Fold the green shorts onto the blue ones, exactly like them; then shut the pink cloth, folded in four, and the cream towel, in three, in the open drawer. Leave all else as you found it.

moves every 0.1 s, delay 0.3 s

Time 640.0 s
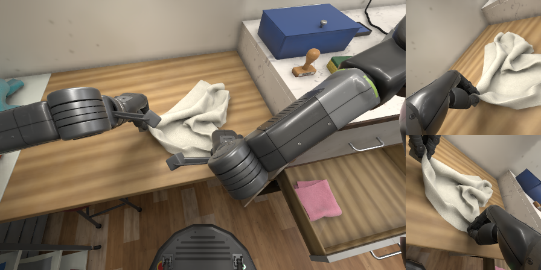C556 R512607300500600504504496600000t515545623i522550625m502550625r488547621l472549609e578529301 L461594320501600509489509401000t513460625i522449626m502450626r487453622l472451609e382561273 E500548

R501496499
R501492499
R500488499
R500488499m503486492
R501491499
Rm503485492
hold
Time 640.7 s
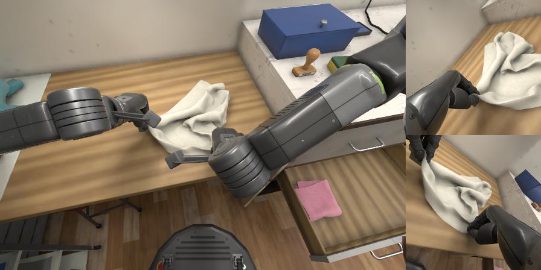C556 R511604300500600504504496600000t516545623i522550626m503550626r488547621l472549609e579527300 L461594320501600509489509401000t513460625i522449626m502450626r487453622l472451609e382561273 E500548

hold
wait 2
R501497501 L501496500
R502494503501499500500 L501493501
R504489508501498500500 L502487502500501500500
R506484511501497500500 L502483503
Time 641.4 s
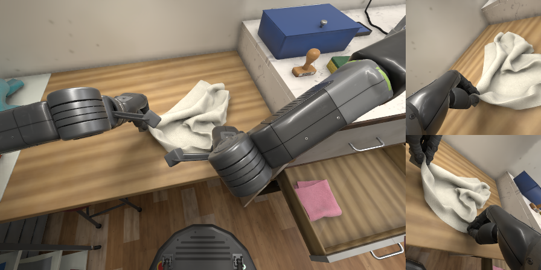C556 R512603300500600504504496600000t516546623i522551626m502550626r488547621l472549609e579526299 L461594320501600509489509401000t513460625i522449626m502450626r487453622l472451609e382561273 E500548

R508478515501496501500 L503476504500502500500
R509474517501496501500 L504472505500502500500
R509471519502495501500 L505469505500502500500
R509470519502495500500 L505469505
R508470518502495500500 L505469506501501500500
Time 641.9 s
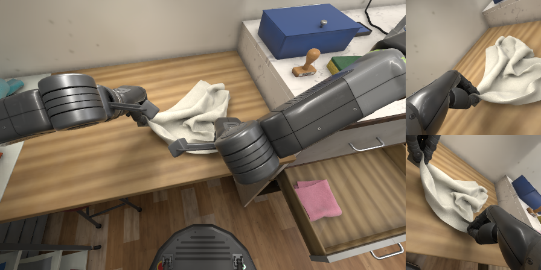C556 R514595306500600506499494600000t516546623i522551626m502550626r488547621l472549609e588521295 L462586322501600509487509401000t513460625i522449626m502450626r487453622l472451609e383557275 E500548

R508469518502496500500 L505468506502501500500
R508469519502497500500 L505469506502501500500
R508468519502497501500 L506469505502502500500e508483509
R509468519502497501500 L506469505
R508467519502496501500e514489484 L506468505502501500500
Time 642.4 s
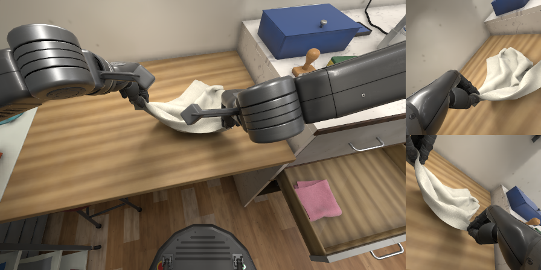C556 R517582315499600508492492599000t516546623i522551626m502550626r488547621l472549609e598515287 L464573325502599510485510402000t513460625i522449626m502450626r487453622l472451609e386551280 E500548

R508466518503496500500 L504468504502501499500
R507466516503497500500 L502469502502501499500
R505466512503497500500 L501469501502501499500
R504465509502497500500 L501469500503500500500
R503465506502498500500 L500468500503500500500
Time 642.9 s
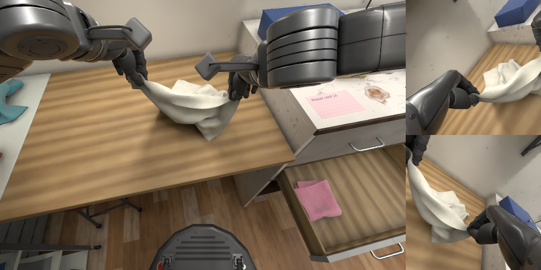C556 R521567324498599512486488598000t516546623i522551626m502550626r488547621l472549609e604510280 L466558328502599513483513402000t513460625i522449626m502450626r487453622l472451609e389544283 E500548

R501464503503499501500 L500469500503500500500
R500464501503499501500 L500469500503500500500
R500463500504499501500 L500469500503500500500
R501463500503500500500e498486491 L500468500503500499500e505482501
R500462500504500500500e497485491 L500468500503500499500
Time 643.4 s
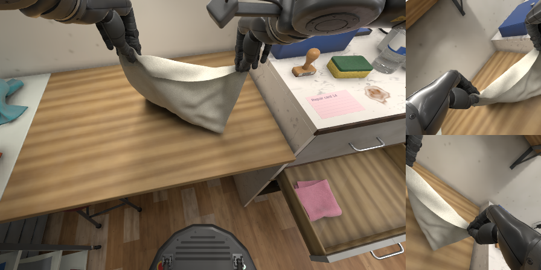C556 R522551328497599515483484597000t516546623i522551626m502550626r488547621l472549609e605506276 L466544328503599517483517403000t513460625i522448626m502450626r487453622l472451609e392537285 E500548

R500462500503500500500e496486492 L500468499
R500461499503500501500e497488493 L500469499503500500500
R500461500503500501500e496488493 L500469499503500500500
R500462499504500501500 L501469499503500500500e504480498
R500466499e497495497 L500473499502500499500e501479494
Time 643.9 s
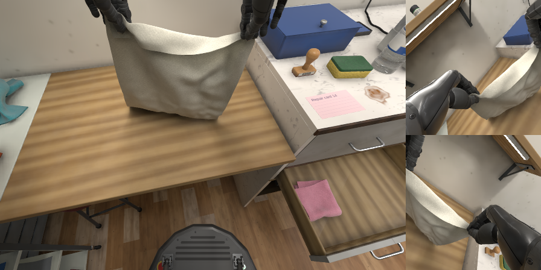C556 R522533329497598521483479596000t516546623i522551626m502550626r488547621l472549609e604500272 L466529329504598521483521404000t513460625i522448626m502450626r487453622l472451609e394529286 E500548

R501471499503500500500e496492496 L500477499502500499500e501482494
R500478499 L500483499
R500486499 L500488499502500500500
R500493499
hold
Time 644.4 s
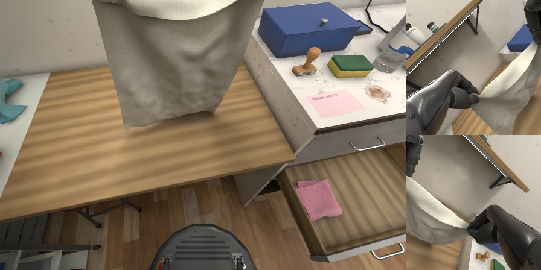C556 R522517329496597525483474595000t516546623i522551626m502550626r488547621l472549609e603495269 L466517329505597524483525405000t513460625i522448626m502450626r487453622l472451609e396520284 E500548

hold
hold
hold
hold
hold
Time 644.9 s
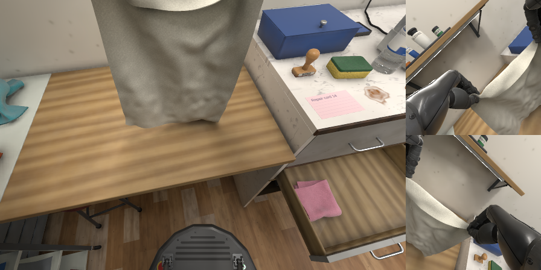C556 R522515329496597525483474595000t516546623i522551626m502550626r488547621l472549609e602495270 L466515329504597526483526405000t513460625i522448626m502450626r487453622l472451609e396520284 E500548

L501499498
hold
hold
hold
hold
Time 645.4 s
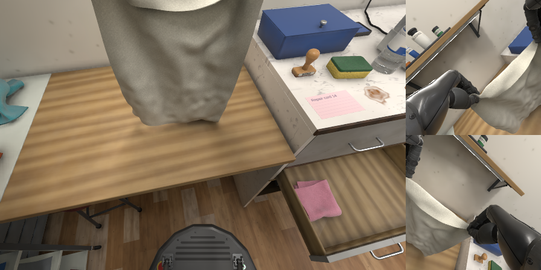C556 R522515329496597526483474595000t516546623i522551626m502550626r488547621l472549609e602495270 L466515329505597526483526405000t513460625i522448626m502450626r487453622l472451609e396520284 E500548

hold
hold
hold
hold
hold
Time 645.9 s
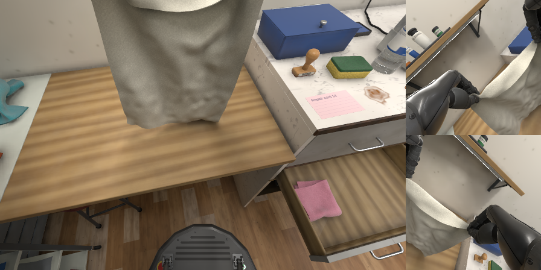C556 R522515329496597526483474595000t516546623i522551626m502550626r488547621l472549609e602495270 L466515329504597526483526405000t513460625i522448626m502450626r487453622l472451609e396520284 E500548

hold
hold
hold
hold
hold
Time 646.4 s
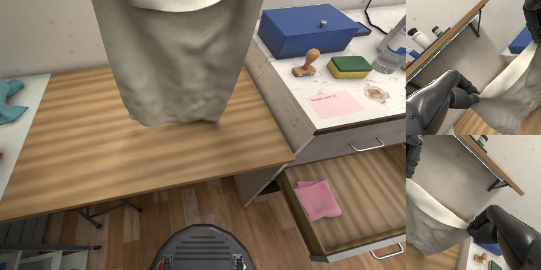C556 R522515329496597526483474595000t516546623i522551626m502550626r488547621l472549609e602495270 L466515329504597526483526405000t513460625i522448626m502450626r487453622l472451609e396520284 E500548

hold
hold
hold
hold
hold
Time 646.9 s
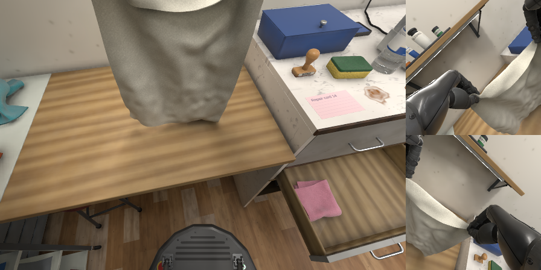C556 R522515329496597526483474595000t516546623i522551626m502550626r488547621l472549609e602495270 L466515329504597526483526405000t513460625i522448626m502450626r487453622l472451609e396520284 E500548

hold
hold
hold
hold
R500498498 L500499498
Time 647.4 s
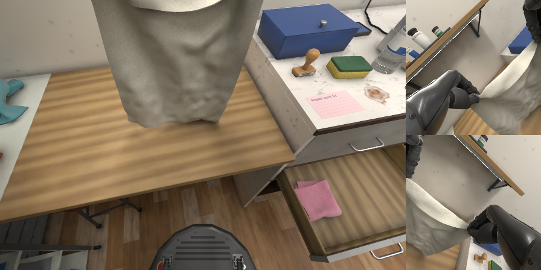C556 R522515329496597526483474595000t516546623i522551626m502550626r488547621l472549609e602495270 L466515329504597526483526405000t513460625i522448626m502450626r487453622l472451609e396520284 E500548

R500497496 L500498496
R500494494 L499498495
R500492493 L499497493500500500500
R500489491 L498497491
R500487490 L498497490
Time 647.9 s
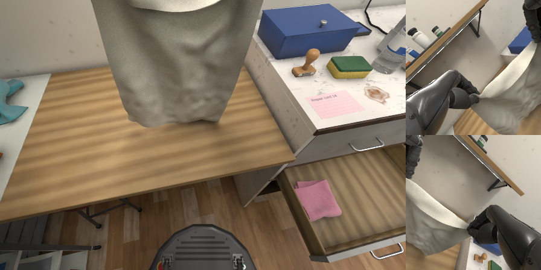C556 R522515328496597526483474595000t516546623i522551626m502550626r488547621l472549609e602495269 L466515328505597526483526405000t513460625i522448626m502450626r487453622l472451609e396520284 E500548

R500486489 L498497489e495496494
R500486489 L498497489e496493493
R500486489 L498496489e494492491
R500485489 L498496489e496492492
R501488490 L498497491e496496494
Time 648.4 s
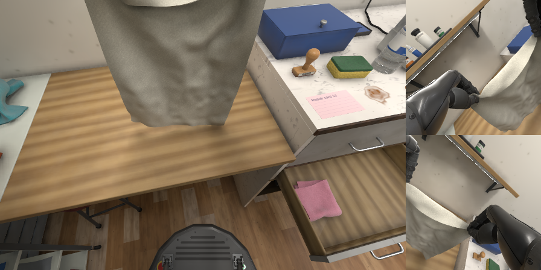C556 R522509324496597525483474595000t516546623i522551626m502550626r488547621l472549609e602493267 L465514324504597525483526405000t513460625i522448626m502450626r487453622l472451609e394518282 E500548

R500490492 L499497493e499497497
R500493495 L499498494e498498497
R500495496 L500498495
hold
hold
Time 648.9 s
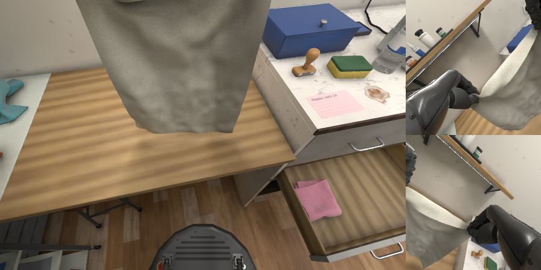C556 R522504321496597526483474595000t516546623i522551626m502550626r488547621l472549609e601491265 L464513321505597525483526405000t513460625i522448626m502450626r487453622l472451609e392516279 E500548

hold
L500499499
R500499498500501501500
hold
hold
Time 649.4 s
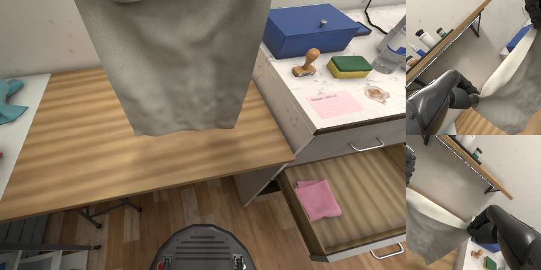C556 R522504320496597526483474595000t516546623i522551626m502550626r488547621l472549609e601490265 L464513320505597525483526405000t513460625i522448626m502450626r487453622l472451609e392516279 E500548

R501499499
hold
hold
hold
hold
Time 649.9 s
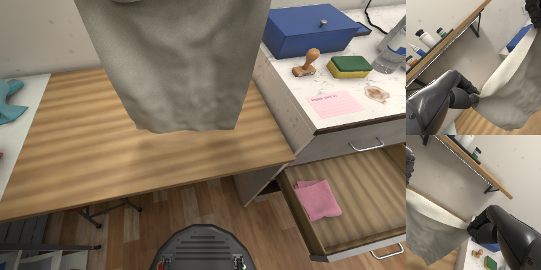C556 R522504320495597526484474595000t516546623i522551626m502550626r488547621l472549609e601490265 L464513320505597525483526405000t513460625i522448626m502450626r487453622l472451609e392516279 E500548

hold
hold
hold
hold
hold
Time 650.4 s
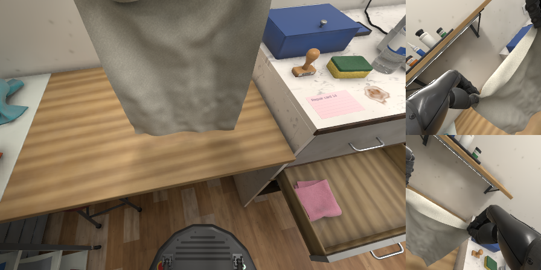C556 R522504320495597525484474595000t516546623i522551626m502550626r488547621l472549609e601490265 L464513320505597525483526405000t513460625i522448626m502450626r487453622l472451609e392516279 E500548

hold
hold
hold
hold
hold
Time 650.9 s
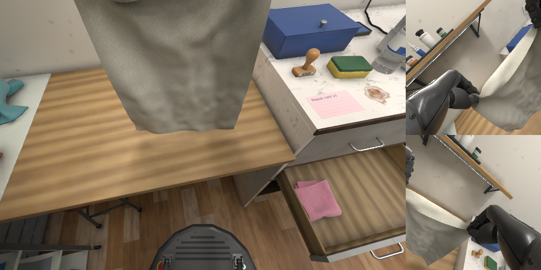C556 R522504320495597525484474595000t516546623i522551626m502550626r488547621l472549609e601490265 L464513320505597525483526405000t513460625i522448626m502450626r487453622l472451609e392516279 E500548

hold
hold
hold
hold
R500502499 L500501499
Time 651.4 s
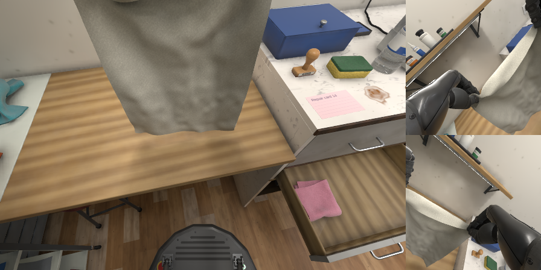C556 R522504320495597525484474595000t516546623i522551626m502550626r488547621l472549609e601490265 L464513320505597525483526405000t513460625i522448626m502450626r487453622l472451609e392516279 E500548

R500505499 L500505500
R500511501 L500511501499500500500
R500515502500499499500 L500515503
R500521505 L499519505
R500524507499499499500 L499522507
R500524510e502507506 L499523509499500500500
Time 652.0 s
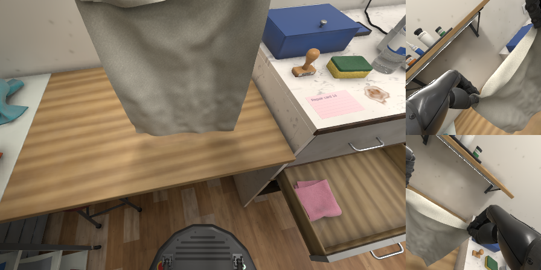C556 R522507321495597525484474595000t516546623i522551626m502550626r488547621l472549609e602492266 L464516321504597525483525405000t513460625i522448626m502450626r487453622l472451609e391518279 E500548

R499521511499500500500 L500521511
R499518514499500500500 L500518514499500500500
R499517517499500500500 L499516517499500500500
R499516522499500500500 L499514521
R500514524499500500500 L499514524499500501500
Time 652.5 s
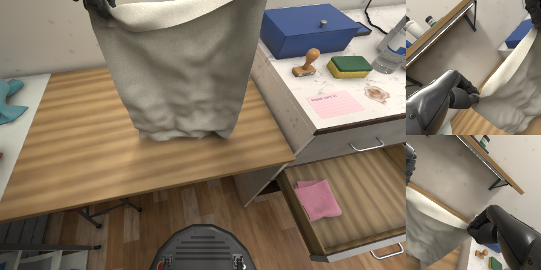C556 R522518326496597524483476595000t516546623i522551626m502550626r488547621l472549609e603495269 L464527326504597523483524404000t513460625i522448626m502450626r487453622l472451609e389525280 E500548

R499513526499500500500 L499513524499500501500
R500513526499500500500 L499513524
R499514525499500500500 L499513523499500500500
R499514524 L500515522499500500500
R499515522499500500500e493506510 L500515521499500500500
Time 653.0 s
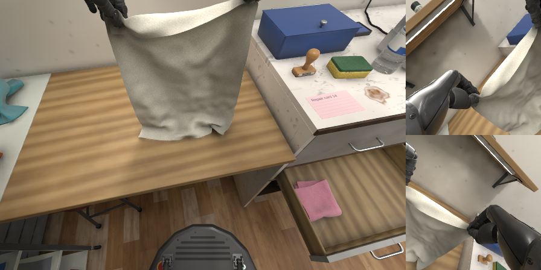C556 R521525336496598522483478596000t516546623i522551626m502550626r488547621l472549609e600500275 L463534336504598521483521404000t513460625i522448626m502450626r487453622l472451609e390529282 E500548

R500516521 L500516520499500500500
R500517521499500500500 L499516520499500500500e503507504
R500517520499500500500 L499516519499500500500e502506503
R500518520499500500500 L499516519499500500500
R499518520499500499500 L500517519499500500500
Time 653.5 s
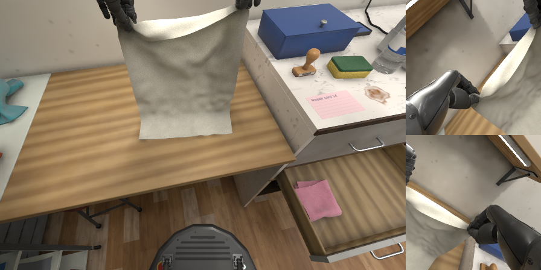C556 R521533348496598520482480596000t516546623i522551626m502550626r488547621l472549609e598503280 L463541346504598519483519403000t513460625i522448626m502450626r487453622l472451609e392534284 E500548

R499518520499500499500 L500517519499500501500
R499518520 L500517519
R500518520499500500500 L500517519499500500500
R500517520498500500500 L500517519499500500500
R500517520 L500517519498500500500
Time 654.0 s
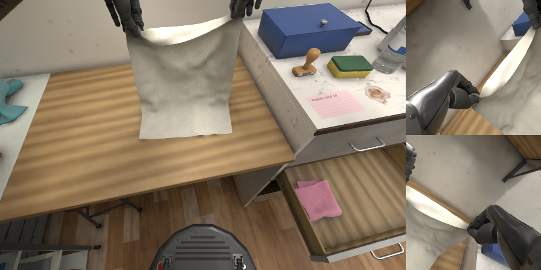C556 R521541358497598517482483597000t516546623i522551626m502550626r488547621l472549609e594508285 L462550356503599516483517403000t513460625i522448626m502450626r487453622l472451609e394537287 E500548

R500518520499500500500 L499517519
R499518519499500500500 L499517519499500500500
R500518520 L500517519499500500500
R500517520499500500500 L500517519
R500518520499500500500 L500516519499500501500
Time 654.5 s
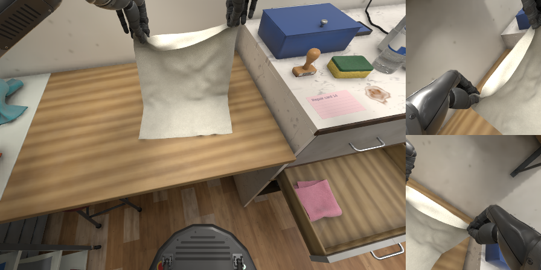C556 R520550368498599515482485597000t516546623i522551626m502550626r488547621l472549609e590513290 L462558365503599514483514403000t513460625i522448626m502450626r487453622l472451609e397541289 E500548

R500518519499500500500 L500517518499500501500
R500518519499500500500 L500517518e511504507
R500518519499501500500 L500517518499500500500
R499518519499500500500 L500517519499500500500
R500519519499500499500 L500518518498499500500
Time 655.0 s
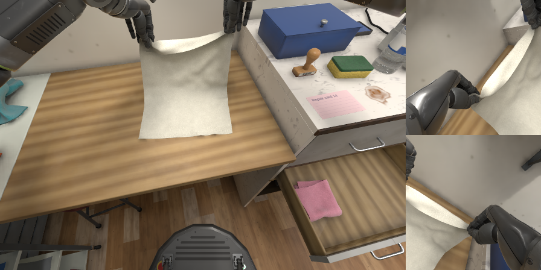C556 R520560377498599512482488598000t516546623i522551626m502550626r488547621l472549609e585519295 L462567375502599511482512402000t513460625i522448626m502450626r487453622l472451609e402544293 E500548

R500519520499500500500 L500519518
R500518519499500500500 L500518518499500500500
R500519518499500500500 L500518518
R500518518 L500518517499500500500
R500519518499500500500 L500518516
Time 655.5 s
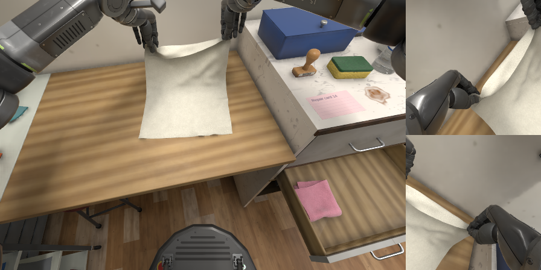C556 R520569387498600510482490598000t516546623i522551626m502550626r488547621l472549609e577526299 L462576384502600509483509402000t513460625i522448626m502450626r487453622l472451609e408547296 E500548

R500517516 L500516515499500501500
R500514513 L500513512
R501509509 L500509508
R500505504500500499500 L501505504
R501502501 L500502502
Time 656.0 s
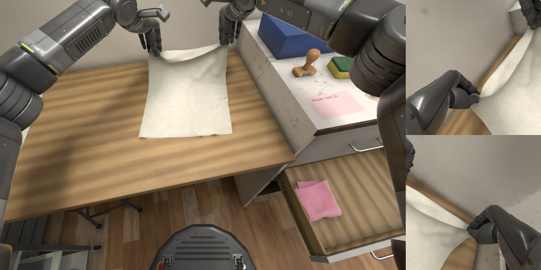C556 R520579396498600507482492598000t516546623i522551626m502550626r488547621l472549609e569533302 L461585392501600507483507402000t513460625i522448626m502450626r487453622l472451609e415550299 E500548

hold
hold
hold
hold
hold
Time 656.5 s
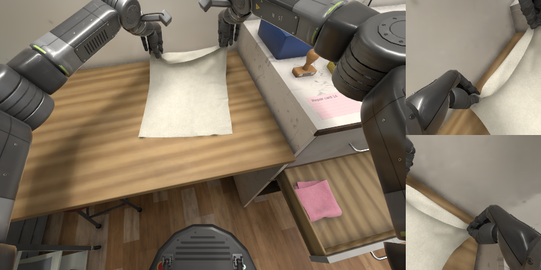C556 R520581398499600507482493598000t516546623i522551626m502550626r488547621l472549609e567534303 L461588394501600507483507402000t513460625i522448626m502450626r487453622l472451609e417551299 E500548

R500498498
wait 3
R501499496 L500499497
R501499494 L500499495
R501500490501501501500 L500500492
R500501487 L500500490501500500500
R501503483 L500501487
R501503480501500500500 L500502485501500500500e486502493
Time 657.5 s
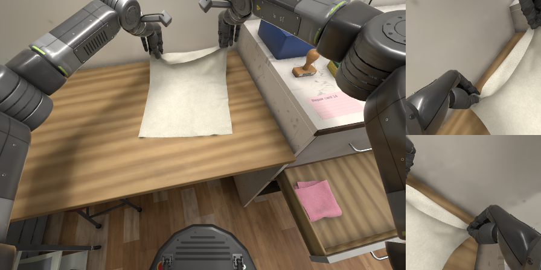C556 R519581396499600508482492598000t516546623i522551626m502550626r488547621l472549609e569533302 L461588393501600507483507402000t513460625i522448626m502450626r487453622l472451609e415551299 E500548

R501504479502500501500 L499503483501500499500e485502493
R500504479 L500503483502500499500
R500504479502500501500 L500503484
R500504479502500500500e513493495 L500503484502500500500
R501505479503500500500 L499503485502500500500
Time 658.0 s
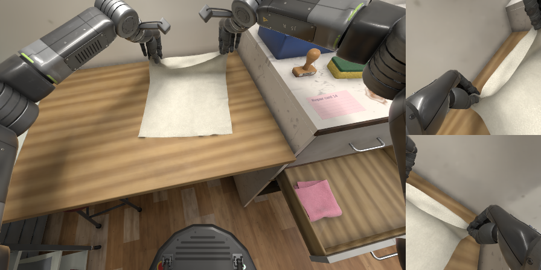C556 R520583388498599510483490598000t516546623i522551626m502550626r488547621l472549609e578531300 L461589387502600509483510402000t513460625i522448626m502450626r487453622l472451609e408553295 E500548

R500505480503500501500 L499504485502500500500
R500506480502500501500 L499505485502500499500
R500507481502500500500 L500504485503500499500
R500507482502500500500 L500504485
R500508482503500501500 L500505485503500500500
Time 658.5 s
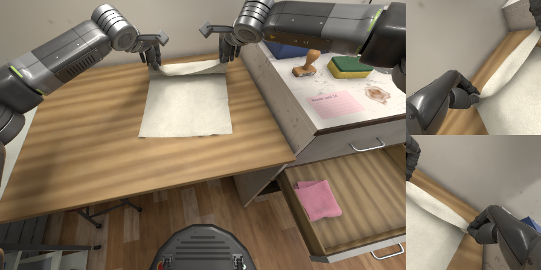C556 R519586379497599515483485597000t516546623i522551626m502550626r488547621l472549609e586529297 L461592380502599513483513402000t513460625i522448626m502450626r487453622l472451609e402555292 E500548

R501509483503500501500 L500506486
R501511483 L500506486503500500500
R500512484502500500500 L500507487
R499514484502500500500 L499508487503500499500
R500514485503500500500 L499509488
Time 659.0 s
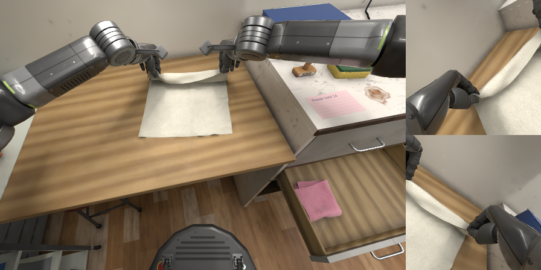C556 R519591371496598519483481597000t516546623i522551626m502550626r488547621l472549609e590530296 L460595373503598518483518403000t513460625i522448626m502450626r487453622l472451609e397558288 E500548

R501515485 L499510488503500499500e492504492
R500515486502500501500 L500509489
R500516487 L500510489502500500500
R501514489501500500500 L500510491502500500500
R501512492501500500500 L500509492
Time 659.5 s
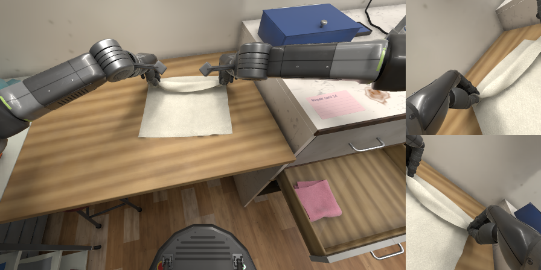C556 R519598365496597522484477596000t516546623i522551626m502550626r488547621l472549609e593534295 L460599369504598521483522404000t513460625i522448626m502450626r487453622l472451609e393561284 E500548

R501508494 L499505495
R500506495 L500503496
L500501498
hold
L500499499501500500500
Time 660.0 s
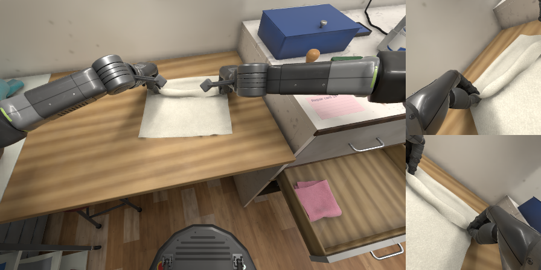C556 R519604362495597524484476596000t516546623i522551626m502550626r488547621l472549609e595538295 L460603366504597523483523404000t513460625i522448626m502450626r487453622l472451609e391563282 E500548

hold
hold
hold
hold
hold
